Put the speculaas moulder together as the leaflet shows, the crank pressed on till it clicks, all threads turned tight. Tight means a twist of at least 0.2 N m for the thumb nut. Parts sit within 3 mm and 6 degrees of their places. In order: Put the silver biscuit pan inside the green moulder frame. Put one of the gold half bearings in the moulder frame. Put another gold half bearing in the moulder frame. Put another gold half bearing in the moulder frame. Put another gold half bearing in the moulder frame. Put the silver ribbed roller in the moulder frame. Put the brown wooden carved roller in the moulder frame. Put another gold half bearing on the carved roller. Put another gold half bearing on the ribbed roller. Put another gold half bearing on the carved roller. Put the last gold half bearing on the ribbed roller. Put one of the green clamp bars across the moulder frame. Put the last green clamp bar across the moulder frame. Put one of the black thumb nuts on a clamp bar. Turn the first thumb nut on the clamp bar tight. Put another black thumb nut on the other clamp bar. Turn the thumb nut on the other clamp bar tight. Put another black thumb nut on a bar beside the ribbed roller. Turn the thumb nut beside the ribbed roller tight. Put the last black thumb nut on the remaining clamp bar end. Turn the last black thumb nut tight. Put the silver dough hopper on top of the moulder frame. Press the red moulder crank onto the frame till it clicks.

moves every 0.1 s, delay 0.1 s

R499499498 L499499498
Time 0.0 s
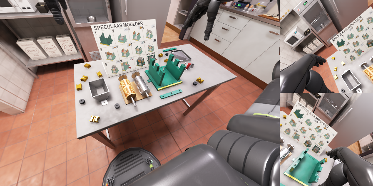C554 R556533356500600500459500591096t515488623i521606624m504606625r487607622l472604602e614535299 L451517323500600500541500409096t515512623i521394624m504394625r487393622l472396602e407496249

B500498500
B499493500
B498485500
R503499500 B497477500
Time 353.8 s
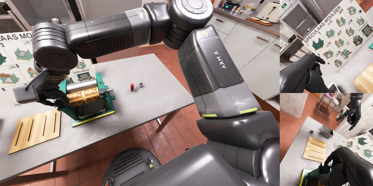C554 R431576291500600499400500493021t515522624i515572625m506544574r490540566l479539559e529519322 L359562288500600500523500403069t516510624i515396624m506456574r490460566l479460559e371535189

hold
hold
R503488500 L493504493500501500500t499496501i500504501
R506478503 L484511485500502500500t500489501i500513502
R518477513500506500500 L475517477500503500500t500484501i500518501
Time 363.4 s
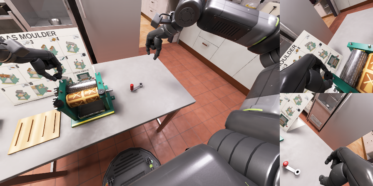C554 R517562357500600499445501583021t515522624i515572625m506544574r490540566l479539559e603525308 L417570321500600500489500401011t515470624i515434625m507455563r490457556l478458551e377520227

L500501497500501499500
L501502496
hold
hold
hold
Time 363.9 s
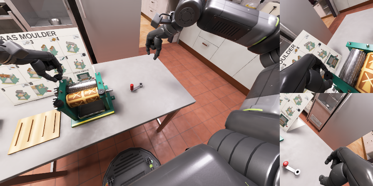C554 R517562357500600499445501583021t515522624i515572625m506544574r490540566l479539559e603525308 L417571320501600500488500401011t515470624i515434625m507455563r490457556l478458551e377521226

L499500499500499500500
L499500500
Lt499487496
hold
hold
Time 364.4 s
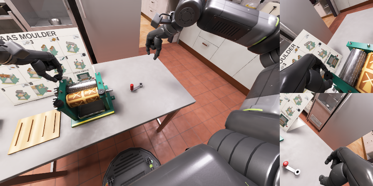C554 R517562357500600499445501583021t515522624i515572625m506544574r490540566l479539559e603525308 L417571320501600500489500401011t515470624i515434625m507455563r490457556l478458551e377521226

L500500499
L500501499t502487496
L500502499499500501500
L500503499
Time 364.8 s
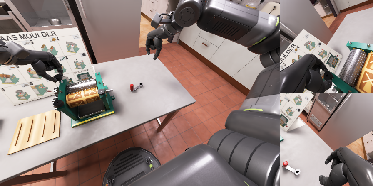C554 R517562357500600499445501583021t515522624i515572625m506544574r490540566l479539559e603525308 L417572320501600500489500401011t514470624i515434625m507455563r490457556l478458551e376521226

L500504499
L500505499
L500505499
L500505499
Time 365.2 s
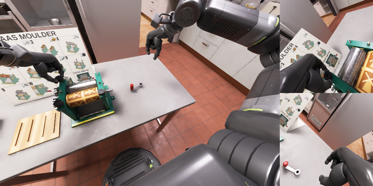C554 R517562357500600499445501583021t515522624i515572625m506544574r490540566l479539559e603525308 L417574320500600499489499401011t514471624i515435625m507455563r490457556l478458551e376521227

L500504499
hold
hold
L500501499500517500500
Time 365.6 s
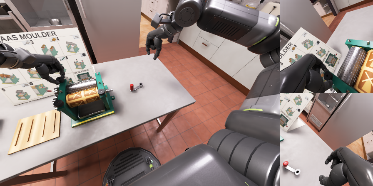C554 R517562357500600499445500583021t515522624i515572625m506544574r490540566l479539559e603525308 L417575320500600499489499401011t515471624i515435625m507455563r490457556l478458551e376522227

L500501499500535500500
L499501499500545500500
L499501498500546500500e499522515
L500501498500546499500
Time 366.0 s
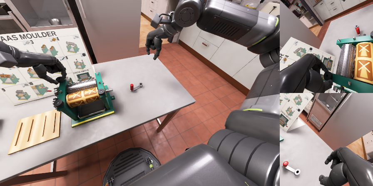C554 R517562357500600499445501583021t515522624i515572625m506544574r490540566l479539559e603525308 L417575320499600499453499412011t515471624i515435625m507455563r490457556l478458551e375528229

L500501498500543499500
L500501499500529499500
hold
L500501498500503500500
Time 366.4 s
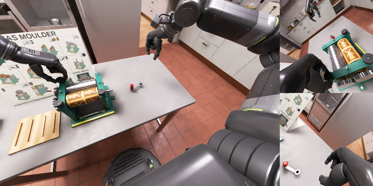C554 R517563357500600499445501583021t515522624i515572625m506544574r490540566l479539559e603525307 L417575320500600500414500448011t516471624i515435625m507455563r490457556l478458551e376535236

hold
hold
L500499499500500500500
hold
hold
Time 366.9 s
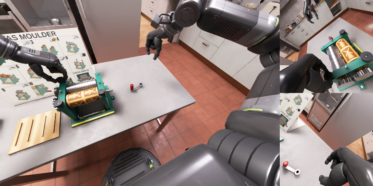C554 R517562357500600499445501583021t515522624i515572625m506544574r490540566l479539559e603525307 L417575320500600500413500450011t515471624i515435625m507455563r490457556l478458551e376535237

hold
L500499499
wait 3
Lt500491498i502509498
L500500498t500497499i501503499
L500501498t500501500i500499500
Lt500501500i500499500
Lt500502500i500498500
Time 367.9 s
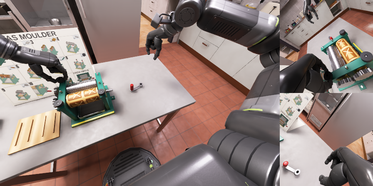C554 R517562357500600499445501583021t515522624i515572625m506544574r490540566l479539559e603525307 L417575320500600500413500450012t515472624i515433625m507455563r490457556l478458551e376535237

Lt500502500i500498500
Lt500503500i500498500
L500499499t500503500m500501503r500501502l500501501
Li500499500m500501507r500503504l501503503
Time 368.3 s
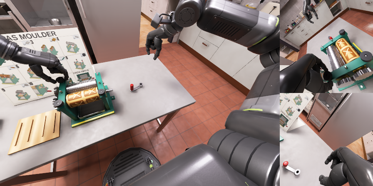C554 R517562357500600499445501583021t515522624i515572625m506544574r490540566l479539559e603525307 L417576320500600500413500450017t515475624i515431625m507455563r490457556l478458551e376535236

Lt500502500i500499500m500501508r500501505l500501504
Lm500500506r500501503l500501503
Lm500500502r500500502l501501506
L498499500500499500500m500500502r500500502
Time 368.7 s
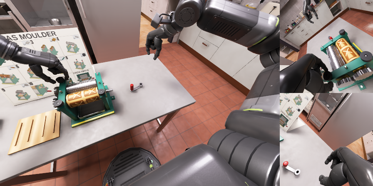C554 R517562357500600499445501583021t515522624i515572625m506544574r490540566l479539559e603525307 L417576320500600500413500450019t515477624i515429625m507457571r490459561l478460555e376535237

L491498504500495500500m500500502r500500502
L488497503500491499500r500500502
L496498488500488499500m500500502r500500502
L509499476500488500500r500500502
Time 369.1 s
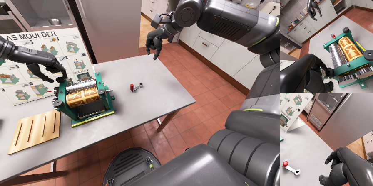C554 R517562357500600499445501583021t515522624i515572625m506544574r490540566l479539559e603525307 L414575321500600499418500443019t515477624i515428625m507457573r490459563l479461559e376535236

L520499487500488501500r500500502
L521499508500488500500i501507500e505491508
L506499525500488500500i500503500r500501501e509492518
L486500525500488500500i500501500e506495512
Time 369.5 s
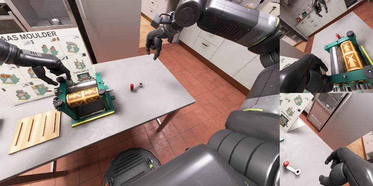C554 R517562357500600500445500583021t515522624i515572625m506544574r490540566l479539559e603525308 L421575320500600500429500430019t515477624i515430625m507457574r490459565l479461559e375533232

L475499505501488500500t497497500i500499500
L479500484501488500500t495493500i500499500
L499498472501488500500
L519498475500488500500t500499500
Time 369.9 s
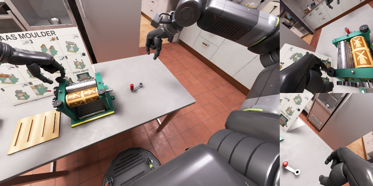C554 R517562357500600499445501583021t515522624i515572625m506544574r490540566l479539559e604525307 L413575320500600500442500419019t515477624i515429626m507457574r490460566l479461559e374531229

L527499496500488500500t501501500
R501499499 L519499517500488500500i502510499e510487519
L497500526500488500500e509491519
L478500519500488500500i500501500e504495507
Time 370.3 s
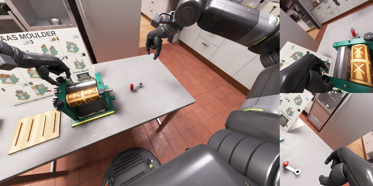C554 R517562357500600500445500583021t515522624i515572625m506544574r490540566l479539559e603525308 L421575321500600500456500410020t516478625i515430625m507457574r490460566l479461559e374528229

L473499496500488500500t497497499e495501487
L484499478501488500500t494492499e492498474
L508499473500488500500
L525498483500488500500t500499500
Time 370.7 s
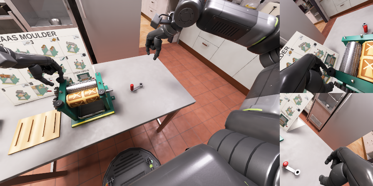C554 R517563357500600499445501583021t515522624i515572625m506544574r490540566l479539559e603525307 L414576319501600500473500404019t515477624i515429625m507457574r490460566l479461559e374527225

L526499506500489500500
L514500522500489500500i502510499
L489499523500488500500
L472500510500489500500i500501500
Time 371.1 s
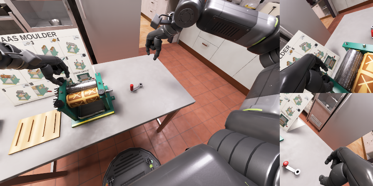C554 R517563357500600499445500583021t515522624i515572625m506544574r490540566l479539559e603525308 L420576323501600500488500401019t515478624i515430625m507457574r490460566l479461559e376523229

L474500488500493501500i500499500
L489500475t494492499e492500476
L514499477500500500500e498495488
L528498490t500499500e505491505
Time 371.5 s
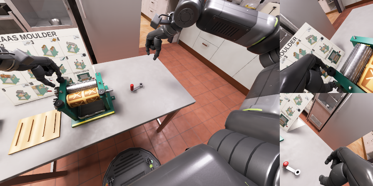C554 R517563357500600499445501583021t515522624i515572625m506544574r490540566l479539559e604525308 L414576318500600500497500400019t515477624i515429625m507457574r490460566l479461559e375523225

L526499510
L511499523i502509499
L486499521500500500500
L472500508i500501500
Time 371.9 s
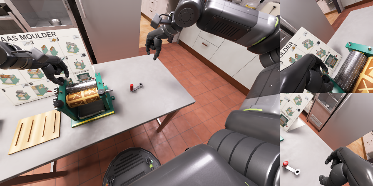C554 R517563357500600499445500583021t515522624i515572625m506544574r490540566l479539559e603525308 L420576323500600500497500400020t516478625i515429625m507457574r490460566l479461559e377521230

L475499487
L489499475t494492499
L514499476e497496486
L528499490t500499500e505491505
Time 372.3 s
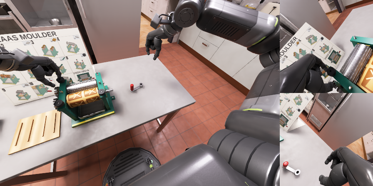C554 R517563357500600499445501583021t515522624i515572625m506544574r490540566l479539559e604525308 L414576318501600500497500400019t515477624i515429625m507457574r490460566l479461559e375524225

L526499511i501503500e510491521
L511499523t501501500i502509499
L486499521
L472500507i500501500
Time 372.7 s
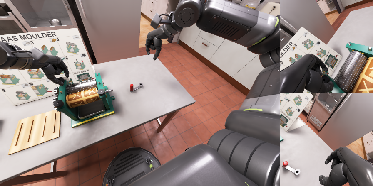C554 R517563357500600499445500583021t515522624i515572625m506544574r490540566l479539559e603525308 L420576323500600500497500400020t516478624i515429625m507457574r490460566l479461559e377521230

L474500488
L489499475t494492499
L514499477t498496500
L528498490t500499500e505491505
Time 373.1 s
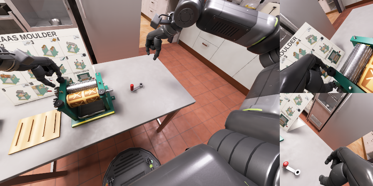C554 R517563357500600499445501583021t515522624i515572625m506544574r490540566l479539559e604525308 L414576318501600500497500400019t515477624i515429625m507457574r490460566l479461559e375524225

L526499510e510490520
L511499523i502509499e511495525
L486499521e504501512
L472500508i500501500e496508497
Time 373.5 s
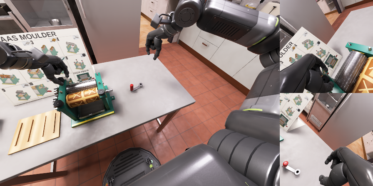C554 R517562357500600499445500583021t515522624i515572625m506544574r490540566l479539559e603525308 L420575323500600500497500400020t516478625i515430625m507457574r490460566l479461559e377521230

L474499487t497497499i500499500e490507480
L489500475t493492499
L514499477
L528499490t500499500
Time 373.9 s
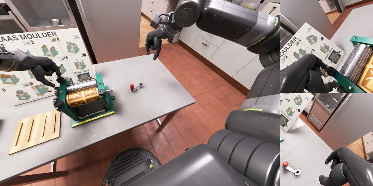C554 R517563357500600499445501583021t515522624i515572625m506544574r490540566l479539559e604525308 L414576318501600500497500400019t515477624i515429625m507457574r490460566l479461559e375523225

L525499510
L511500523i502509499
L486499521i500504500e504500511
L472500508i500501500
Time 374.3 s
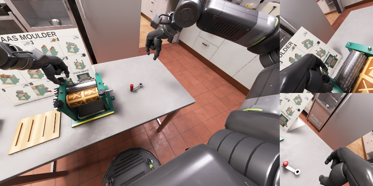C554 R517563357500600499445500583021t515522624i515572625m506544574r490540566l479539559e603525308 L420576323500600500497500400020t516477624i515429625m507457574r490460566l479461559e377522230

L474499487
L489500475t492492499
L514499477
L528498490t500499500
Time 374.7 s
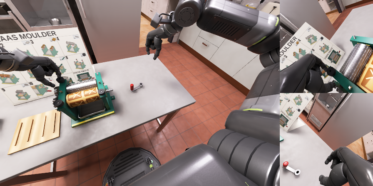C554 R517562357500600499445501583021t515522624i515572625m506544574r490540566l479539559e604525308 L414576318501600500497500400019t514477624i515429625m507457574r490460566l479461559e375523225

L526499510
L511499523t501501500i502509499e510495524
L486499521e504501512
L473499509i500501500e497505497
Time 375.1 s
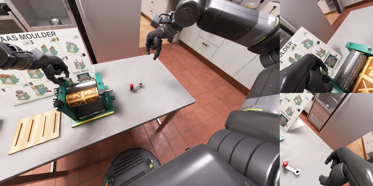C554 R517563357500600500445500583021t515522624i515572625m506544574r490540566l479539559e603525308 L420576323500600500497500400020t515478624i515429625m507457574r490460566l479461559e377522230

L483500494e495504490
L500499487t494492499
L509499488
Lt500498500
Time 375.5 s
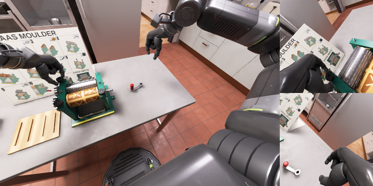C554 R517562357500600499445501583021t515522624i515572625m506544574r490540566l479539559e604525308 L417576321501600500497500400019t514477624i515430625m507457574r490460566l479461559e377522228

Lt501500500
hold
hold
L495498497
L488496494
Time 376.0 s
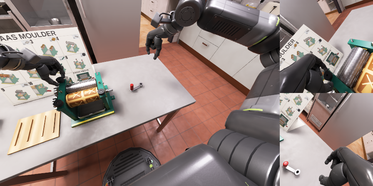C554 R517562357500600499445501583021t515522624i515572625m506544574r490540566l479539559e603525307 L417576320500600500497500400019t515477624i515430625m507457574r490460566l479461559e376522227

L496496490
L516498488
L525499499
L519499517e511493524
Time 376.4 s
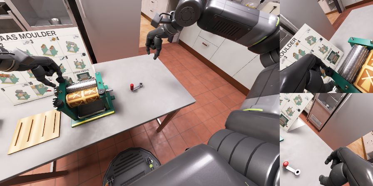C554 R517562357500600499445501583021t515522624i515572625m506544574r490540566l479539559e604525307 L417575317500600500498500400021t515477624i514424626m507457574r490460566l479461559e376522225

L497499523i501506500e508497519
L476500516i500501500
L472500497
L480500479t494493500
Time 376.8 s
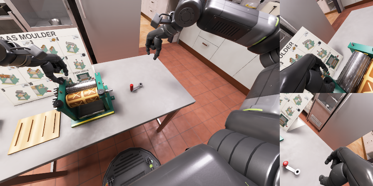C554 R517562357500600499445500583021t515522624i515572625m506544574r490540566l479539559e603525308 L418575324500600499497499400025t521483625i515430625m507457574r490460566l479461559e377522231

L502499475t496493499
L524498481t499498500
L528498500e508491514
L520499519t501501500e512491525
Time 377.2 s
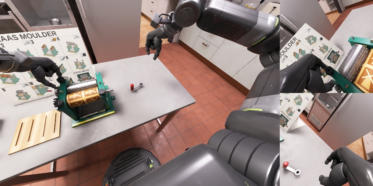C554 R517562357500600499445501583021t515522624i515572625m506544574r490540566l479539559e604525308 L417575317500600500498500400021t515476624i513423626m507457574r490460566l479461559e376523224

L497499524i501508499
L476500516t500501500i500502500
L472500497
L480500479t493493499i500499500
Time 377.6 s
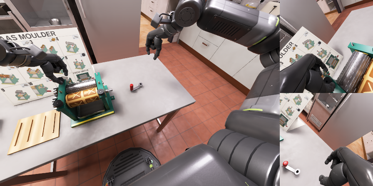C554 R517562357500600499445500583021t515522624i515572625m506544574r490540566l479539559e603525307 L418575324500600499497499400025t521483625i515430625m507457574r490460566l479461559e377522231

L502499475t496492499
L524498482t499498500
L528498500t501500500e508491514
L520500518i502507500e512491525
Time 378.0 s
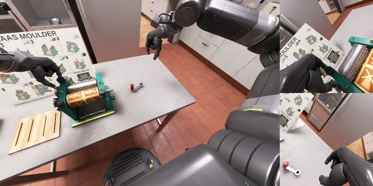C554 R517562357500600499445501583021t515522624i515572625m506544574r490540566l479539559e604525308 L417575317500600500498500400021t514476624i513423626m507457574r490460566l479461559e376523224

L497499524i501508500
L476500516i500502500
L472500497
L480499479t494493500i500499500
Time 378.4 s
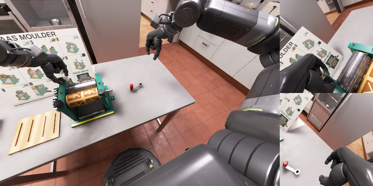C554 R517563357500600499445500583021t515522624i515572625m506544574r490540566l479539559e603525308 L417576324500600499497499400025t521483625i515430626m507457574r490460566l479461559e377522231

L502499475t495493499
L524499481t499498500
L528499500e508491514
L520499519t501501500e512491525
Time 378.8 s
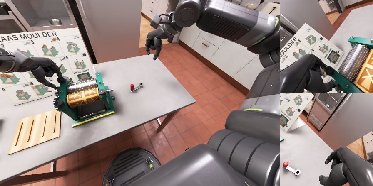C554 R517562357500600499445501583021t515522624i515572625m506544574r490540566l479539559e604525308 L417576317500600500498500400021t514476624i514423626m507457574r490460566l479461559e375523224

L497499524i501508499
L476499516i500502500
L472500497
L479500479t494494499i500499500
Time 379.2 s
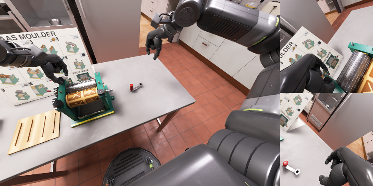C554 R517562357500600499445500583021t515522624i515572625m506544574r490540566l479539559e603525307 L418575324500600499497499400025t521483625i515430625m507457574r490460566l479461559e377522231

L502500475t495493499
L524498482t499498500e501492495
L528498500
L520499518
